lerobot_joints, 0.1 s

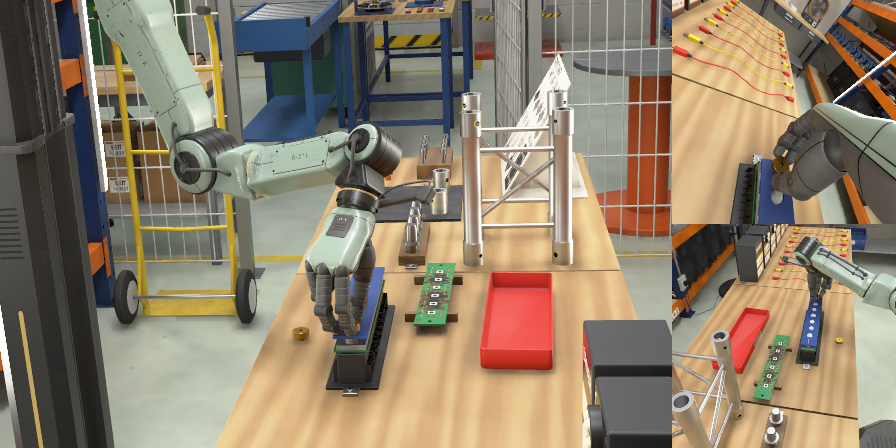R joints 30 19 85 -38 -100 80, 482 -369 102, 0 0 -100, -47 -88 0, 21, tips 16 35 149, 31 74 149, 8 75 150, -13 52 67. Torso joints 741. Camera 617 -1909 736, -9 95 -30, 100 8 -6
{"j1.pos": 29.6, "j2.pos": 19.0, "j3.pos": 85.4, "j4.pos": -37.7, "j5.pos": -100.5, "j6.pos": 80.0, "grip.pos": 18, "thumb_x.pos": 15.6, "thumb_y.pos": 34.6, "thumb_z.pos": 148.8, "index_x.pos": 31.4, "index_y.pos": 74.0, "index_z.pos": 149.5, "middle_x.pos": 7.6, "middle_y.pos": 74.9, "middle_z.pos": 150.1, "ring_x.pos": -13.5, "ring_y.pos": 52.1, "ring_z.pos": 67.0, "t1.pos": 740.9}

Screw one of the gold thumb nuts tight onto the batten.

{"j1.pos": 29.6, "j2.pos": 19.1, "j3.pos": 86.0, "j4.pos": -37.6, "j5.pos": -101.0, "j6.pos": 79.4, "grip.pos": 20, "thumb_x.pos": 15.6, "thumb_y.pos": 33.3, "thumb_z.pos": 148.2, "index_x.pos": 31.4, "index_y.pos": 77.0, "index_z.pos": 149.5, "middle_x.pos": 7.6, "middle_y.pos": 78.5, "middle_z.pos": 150.1, "ring_x.pos": -13.5, "ring_y.pos": 52.1, "ring_z.pos": 66.9, "t1.pos": 740.9}
